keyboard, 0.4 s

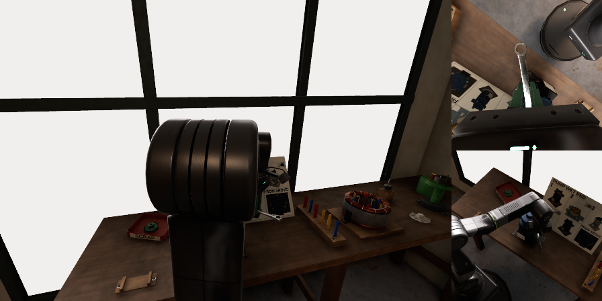R 99 374 528, 1 100 2, -59 2 -81, 13. Base. Camera 1350, 0 30 95, 100 0 0

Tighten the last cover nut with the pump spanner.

> a15 s15 e16 x13
